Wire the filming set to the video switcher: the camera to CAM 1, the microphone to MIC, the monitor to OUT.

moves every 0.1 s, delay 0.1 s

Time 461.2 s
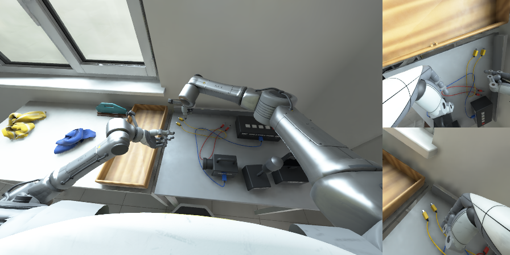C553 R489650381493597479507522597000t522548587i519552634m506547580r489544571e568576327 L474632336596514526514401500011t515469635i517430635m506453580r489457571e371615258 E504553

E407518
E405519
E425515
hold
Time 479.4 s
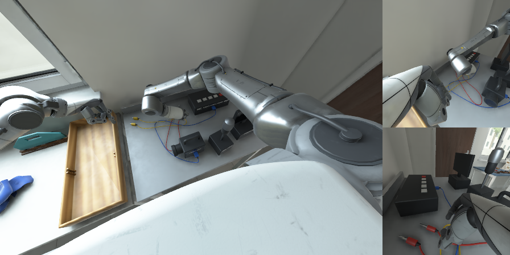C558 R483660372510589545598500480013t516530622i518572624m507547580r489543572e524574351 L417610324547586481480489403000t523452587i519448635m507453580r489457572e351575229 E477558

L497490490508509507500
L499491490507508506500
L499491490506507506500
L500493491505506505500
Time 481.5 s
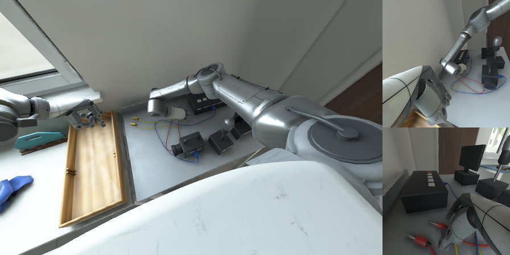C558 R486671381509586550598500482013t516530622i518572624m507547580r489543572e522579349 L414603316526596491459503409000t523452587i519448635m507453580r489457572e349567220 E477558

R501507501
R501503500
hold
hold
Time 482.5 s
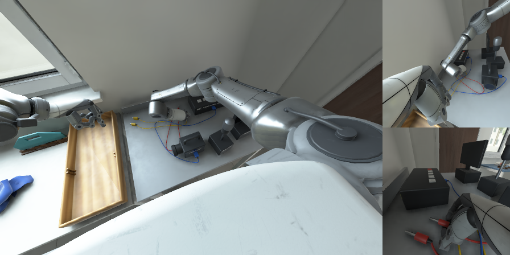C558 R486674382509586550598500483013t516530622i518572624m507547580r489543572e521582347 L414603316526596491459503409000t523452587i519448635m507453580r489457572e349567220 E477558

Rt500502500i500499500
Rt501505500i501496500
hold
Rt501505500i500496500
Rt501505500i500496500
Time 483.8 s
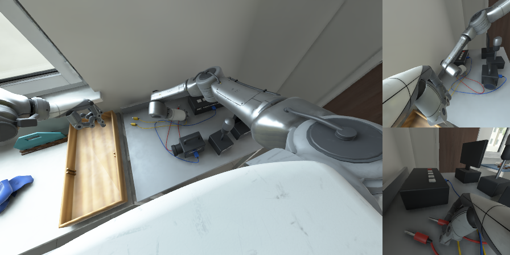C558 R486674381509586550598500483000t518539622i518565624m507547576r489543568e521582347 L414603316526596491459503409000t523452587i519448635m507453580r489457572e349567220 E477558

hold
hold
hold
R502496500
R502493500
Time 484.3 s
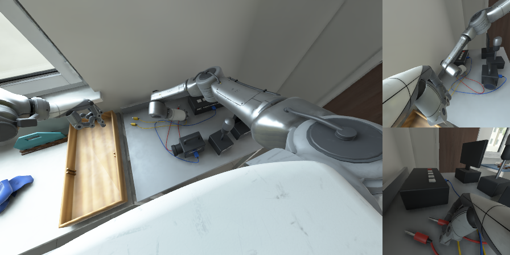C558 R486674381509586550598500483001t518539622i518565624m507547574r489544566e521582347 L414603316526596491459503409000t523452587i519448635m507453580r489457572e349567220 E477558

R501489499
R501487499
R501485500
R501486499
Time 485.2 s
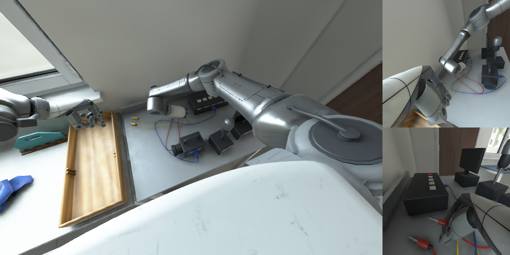C558 R486667381509586550598500483001t518539622i518565624m507547574r489544566e523577350 L414603316526596491459503409000t523452587i519448635m507453580r489457572e349567220 E477558

R507491495499497504500t500505499i501495498 L509505512500501499500
R512482489497493507500t500508498i501492497m500501499r500501499 L518512527499502498500
R516477483495490510500t501511496i502489495m500501498r500501497 L527517538498502498500
R518478478495489511500t501514495i503486494m500500497 L531518542499502498500
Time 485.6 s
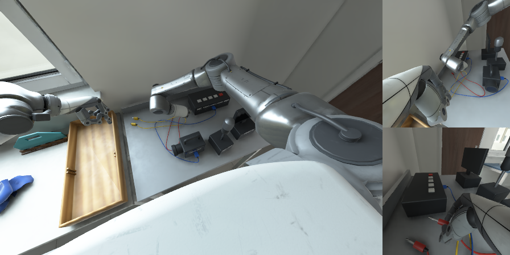C558 R488662379500588548599506489000t518540622i519565624m507547573r489545565e529573353 L418607324528595489457503410000t523452587i519448635m507453580r489457572e350571227 E477558

R520480474495488512500t501516493i503485492m500500497r500501497 L534519542499503498500
R522484472495488512500t501517493i503483491m500501497 L535519541500503498500
R528490475495488512500t501519491i503481489r500501498 L536519539500502499500
R533496482496488512500t502521490i504479488 L538519539500501499500
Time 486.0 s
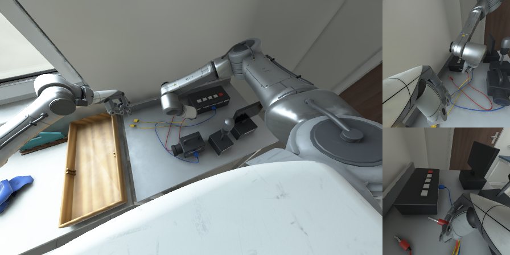C558 R495655368477589540597523505000t518541622i519564623m507548569r489546562e548564357 L431615341531594486454502411000t523452587i519448635m507453580r489457572e358581248 E477558

R536503492497488511500t502521490m500500499 L539519538
R536508501497488511500t502521491 L540519538500501500500
R532512506498489510500t502521491 L539519538
R526512508499491509500t502521491 L538519538
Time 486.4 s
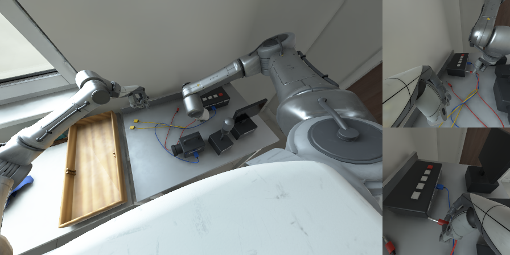C558 R508657366457585531590538520000t518541622i519563623m507548568r489547561e571559356 L447623356531594483452501413000t523452587i519448635m507453580r489457572e370588266 E477558

R519512507500493507500t502521490 L537519538
R514510505501494506500t502521490 L537518538501500501500
R510509504501495505500t502521490 L537519537
R509507503501496504500t502521491 L537518538501499501500
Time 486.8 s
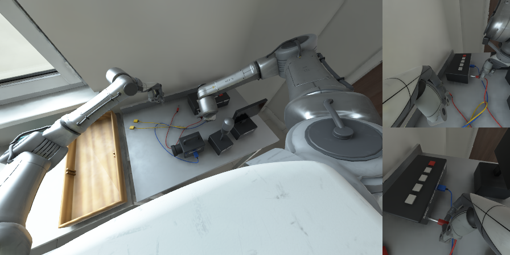C558 R514662369446580527584547529000t518541622i519564623m507548568r489547561e585559352 L462631372531594483451500413000t523452587i519448635m507453580r489457572e386591281 E477558

R507506502501497503500t501519492i503482490r500500499 L538519538502498502500
R505504501500498502500t501516493i503484491 L538518537503497502500
R502502500500499501500t501511496i501489495m500501499 L538518535503496502500
R500500499t501509497i499491496 L539518534504496502500
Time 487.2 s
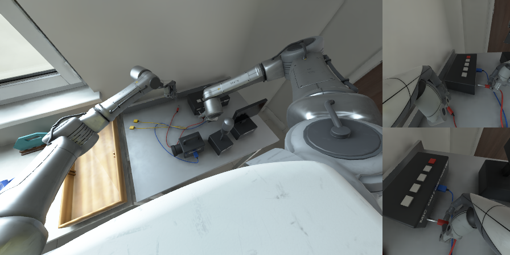C558 R517665370442578525580550532000t518541622i522564623m507548568r489547560e589559350 L477639388529594484452499412000t523452587i519448635m507453580r489457572e406591294 E477558

Rt501509497 L539517532504496502500
Rt501510496 L537516528504496502500e561483520
L531513522504496503500e554478517
L524510517504496502500e551478512
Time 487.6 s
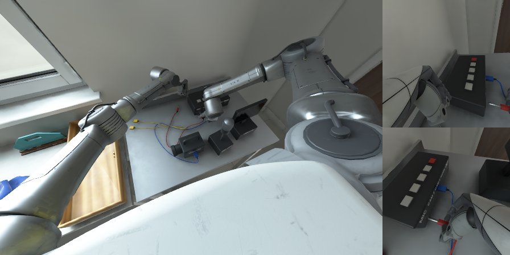C558 R517665370442577525580550532000t518540623i519564624m507549567r489547560e589559349 L493647401527595487456501410000t523452587i519448635m507453580r489457572e430587303 E477558

L513509509503497501500e539486506
L503510502e525494502
L498511498
L499510496
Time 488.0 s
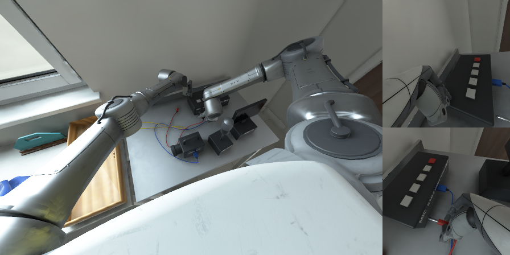C558 R516665370442577525580550532000t518540622i519564624m507549567r489547560e589559349 L498652405526596491459502409000t523452587i519448635m507453580r489457572e444581307 E477558

L500508495
L500511494
L500515493
L500517491i499497501
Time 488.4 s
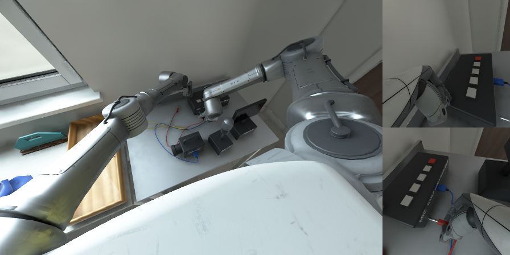C558 R516665370442577525580550532000t518540622i519564624m507549567r489547560e589560351 L498653407527596492459504409000t522452587i519451634m507453580r489457572e450581308 E477558

L500518490
Li499495502
hold
Li499494502
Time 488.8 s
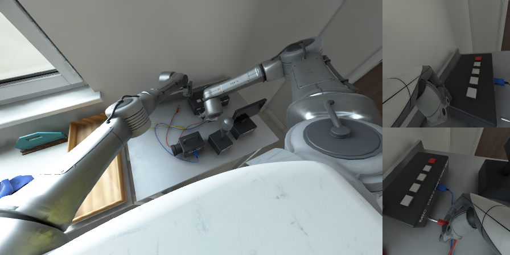C558 R517665371442577525580550532000t518540622i519564624m507549567r489547560e589560351 L498653408526596493459505409000t522453587i519452633m507453580r489457572e453580308 E477558

Li499495502
hold
R499499501 Li499493502
R498499502 Li499491503
Li499493502
R499500501
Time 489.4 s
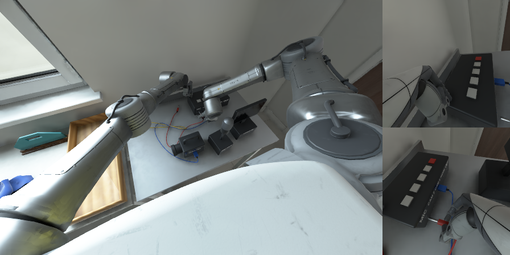C558 R516665371442577525580550532000t518540622i519564624m507549567r489547560e589560351 L498653408526596493459505409000t523452587i519451633m507453580r489457572e453580308 E477558

hold
Li499492503
hold
R499500501499501500500 Li498491503
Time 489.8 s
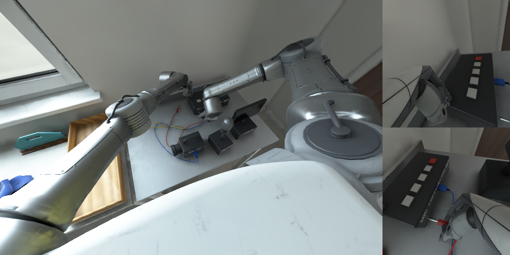C558 R516665371442577525580550532000t518540622i519564624m507549567r489547560e588560351 L498653408526596493459505409000t523452587i519451633m507453580r489457572e453580308 E477558

R499500503498501499500 Li498491503
R499500504 Li498489503
R499500504
R498500504
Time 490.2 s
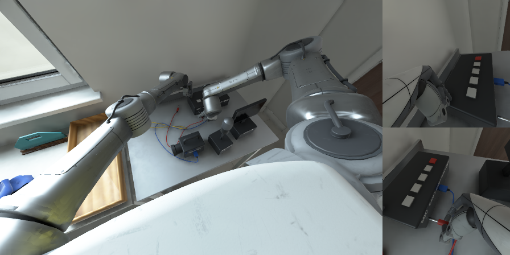C558 R516665372443578524581550531000t518540622i519564624m507549567r489547560e588560352 L498653408526596493459505409000t522452587i519451633m507453580r489457572e453580308 E477558

R498500504
R498500505
R498500505 Li498488503
hold
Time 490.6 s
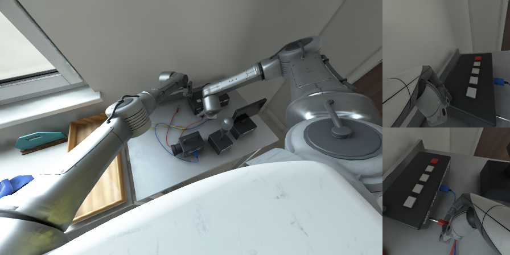C558 R515665374443578524581550531000t518540622i519564624m507549567r489547560e587560352 L498653408526596493459505409000t522453587i519451633m507453580r489457572e453580308 E477558

hold
Li498487504
hold
R499500502 Li498486504
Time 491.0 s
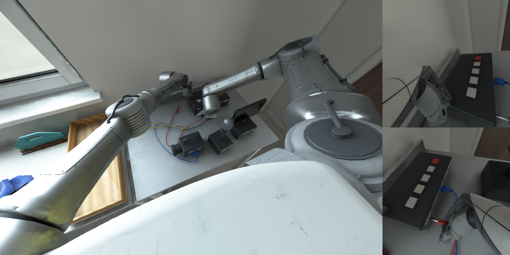C558 R515665374443578524581550531000t518540622i519564624m507549567r489547560e587559352 L498653408526596493459505409000t522453587i519451633m507453580r489457572e453580308 E477558

R498500505 Li497485504
R496500508
R495501510
R494500512t502512495i502489495m500499501
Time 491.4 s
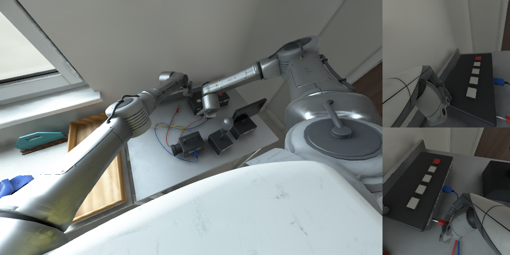C558 R514665376443578524581550530000t518541622i519564624m507549567r489547560e587560352 L498653408526596493459505409000t523452587i519450634m507453580r489457572e453580308 E477558

R494500513t502514494i502486493 Li498485504
R494500512t502516493i502484492
R494500513t502518492i503483491
R494500512t503520490i504481490
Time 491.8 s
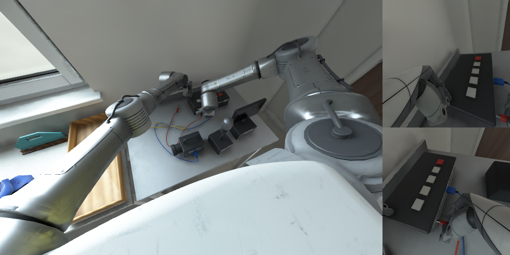C558 R513665380443579524581550530000t518541622i519564623m507548568r489547560e585560353 L498653408526596493459505409000t523452587i519450634m507453580r489457572e453580309 E477558

R493500513t503521490
R494500511t503521490
Rt503521490
Rt503521490
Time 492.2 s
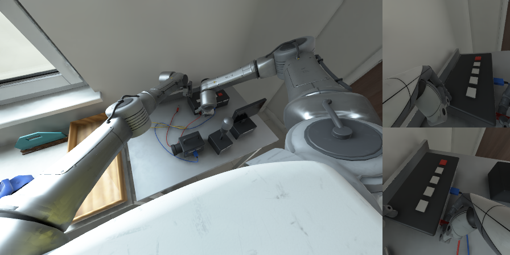C558 R512665382443579524581550530000t518541622i519564623m507548568r489547560e584560354 L498653408526596493459505409000t523452587i519450634m507453580r489457572e453580309 E477558

Rt503521490
Rt503521490
R496500506t503521490 Li498485504
R498500503t503521490
R499500500t503521490
R500500498t503521490
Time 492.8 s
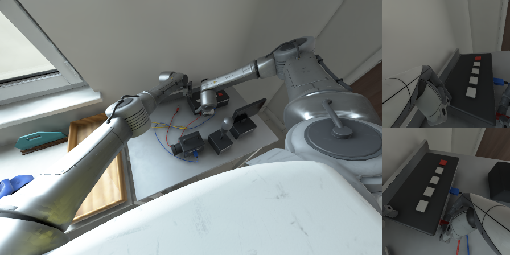C558 R512665382443578524581550530000t518541622i519564623m507548568r489547560e584560354 L498653408526596493459505409000t523452587i519450634m507453580r489457572e453580309 E477558

R501500496t503521490
Rt503521489i504480489
Rt502521489 Li497484504
Rt502521489
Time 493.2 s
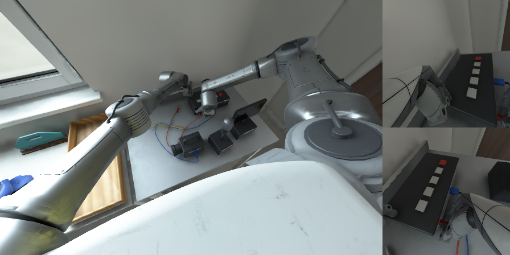C558 R513665381443578525581550531000t518542622i519564623m507548568r489547560e585560353 L499653408526596493459505409000t523452587i519451633m507453580r489457572e453580308 E477558

Rt503521489
Rt501513494i502487494 L499518490i497483505
R500500499t500502499i500498499 Li497485504
R499500500t500499500i500501500
Li498486504
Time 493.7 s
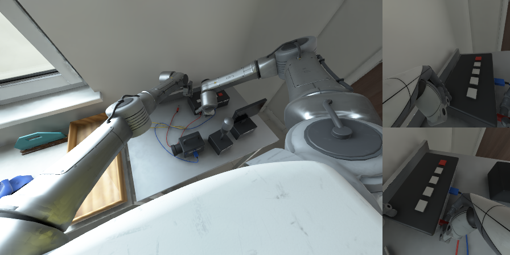C558 R513665381443578524581550531000t518541622i519564623m507548568r489547560e585560353 L498653408526596493459505409000t523452587i519451633m507453580r489457572e453580308 E477558

Rt500499500i500501500 L500516491i498488504
Rt500499500 L500511493i498490504e498502498
R501498500t499496500i499504500e499496501 L500506494i498492504e495500500
R504492498t498489500i498508500m500499505r500498505 L500501496e495498500
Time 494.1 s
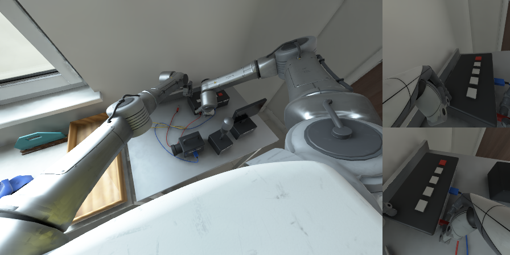C558 R512665381443578524581550531001t518540622i519566624m507548568r489547560e585560353 L498653408526596493459504409000t523452587i519450633m507453580r489457572e453579308 E477558

R507487496i499507500m500498508r500497507 L500495497e496496501
R510485494t499495500i499502500m500498508r500497507 L500487497i499493502e489492503
R509481494i500498500m500500506r500499506 L500479497i499496501e482487504
R507475493m500501504r500500504 L498471496i501504499e476483506
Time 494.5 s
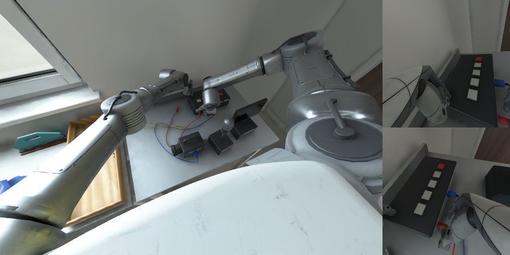C558 R515660378443578524581550530014t516530622i518573624m507546575r489543567e588555350 L499651407526596491459503409000t523452587i518444636m507453580r489457572e449577308 E477558

R506470491m500501503 L498472495i500503499
R506466491r500500501 L498482495i501504499
R505469492r500500501
R503482495
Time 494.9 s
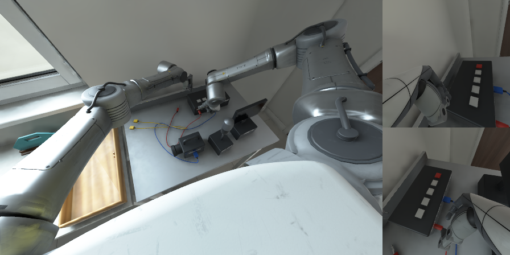C558 R518649376443578524581550531013t516530622i518571624m507547580r489543570e594547348 L499642407526596491459503409000t523452587i518447635m507453580r489457572e440571310 E477558

hold
L499499497
R499500499
hold
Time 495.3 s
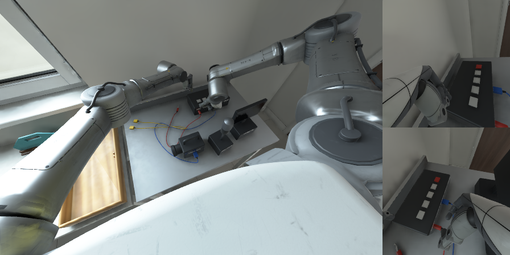C558 R519645375443578524581550531013t516530622i518571624m507547580r489543571e595545347 L499642407526596491459503409000t523452587i519448635m507453580r489457572e439571310 E477558

hold
R500499497 L499498495
L498497494
hold
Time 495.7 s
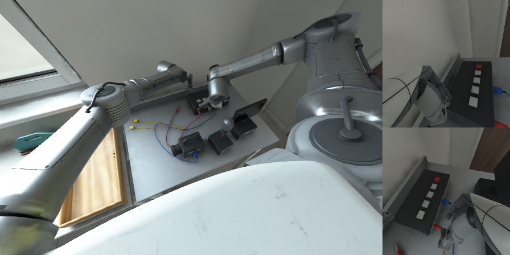C558 R519644375443578524581550531013t516530622i518571624m507547580r489543571e595545347 L499642407526596491459503409000t523452587i519448635m507453580r489457572e439571310 E477558

hold
hold
R500500498
Rt500499501i500503503m500500502
Rt498491508i500513510m499502517r500499508
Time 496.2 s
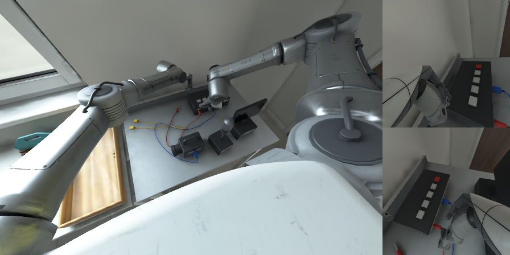C558 R519645375443578524581550531013t516530622i518571624m507547580r489543571e596545347 L498641406526596491459503409000t523452587i519448635m507453580r489457572e437571310 E477558

Rt495476512i502527512m498514538r499502531
Rt494467509i506530507m499545549r498534555
Rt495472502i505522501m500555534r498564549
Ri505510499m501542513r501559524
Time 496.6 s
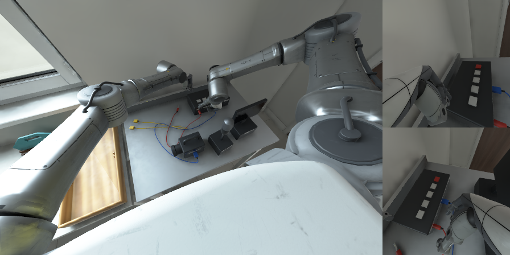C558 R519645374443578524581550531058t511507635i520599636m505564622r488548608e596545347 L498641406526596491459503409000t523452587i519448635m507453580r489457572e437571310 E477558

Rt499492498i503506499m501522501r501536502
Rm501512500r501514498
hold
Rt500503500i500499500m500498500r500500499
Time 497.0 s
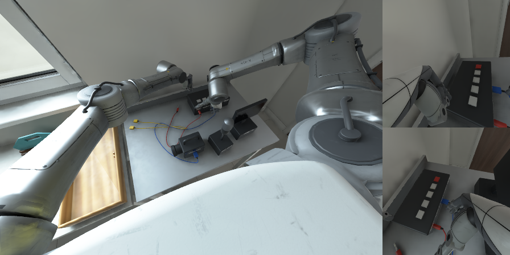C558 R519645374443578524581550531104t509490633i525612635m506609635r488611632e595545347 L498641406526596491459503409000t523452587i519448635m507453580r489457572e437571310 E477558

R501490496499504500500t501507501i500495500m500492500r500495500
R502479492497509500500t501509500i500493500m500489500r500492500
R503469489495513500500t502510500i500491500m500490500r500490500
R503465487494515499500t502510500i500491500m500495500r500490500
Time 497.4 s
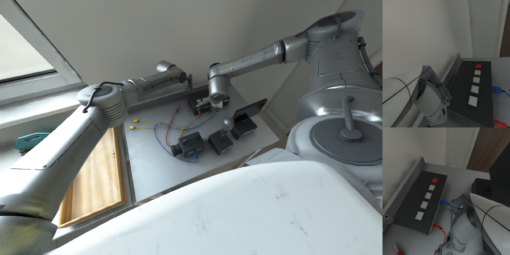C558 R520641373444579526583551525092t510497634i525606635m506604635r488607631e596543346 L498642406526596491459503409000t523452587i519448635m507453580r489457572e437571310 E477558

R504464486493516499500t501505500m500495500r500495500e500481498
R504465486493517499500t501504500i500495500m500496500r500495500
R504466485493518499500t500506500m500498500
R504468485493517499500t500501500i500499500r500499500
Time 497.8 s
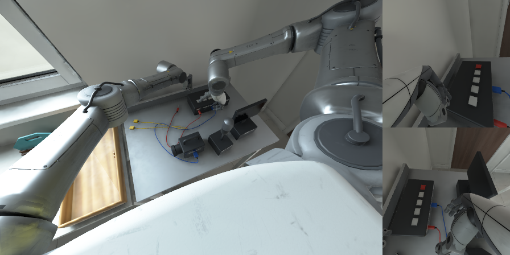C558 R522627369451582531586551501075t511506634i525597635m506596635r488598631e598535345 L498642406526596491459503409000t523452587i519448635m507453580r489457572e438571310 E477558

R504470485492517499500i500498500m500499500r500499500
R504471485492517500500t500499500
R505473484493517500500
R506474483493517499500
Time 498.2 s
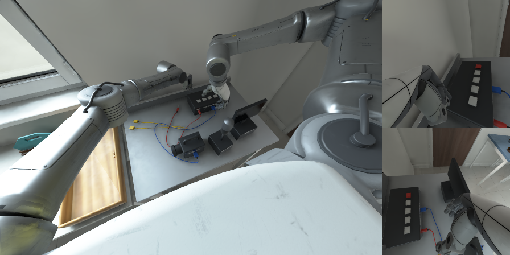C558 R525615363460586533584549475071t512507634i525594635m506595635r488595631e599530344 L498642406526596491459503409000t523452587i519448635m507453580r489457572e438571310 E477558

R506476483493517499500
R505478483493518499500
R505480483493518499500
R506481483492517499500e504492495
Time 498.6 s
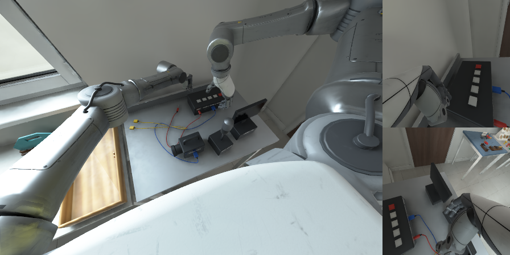C558 R528606356469589533575544451071t512508634i525594635m506595635r488595631e601527342 L498642406526596491459503409000t523452587i519448635m507453580r489457572e438571310 E477558

R506483482492517499500
R506484482493517499500
R506486482493517499500
R506488483493517499500
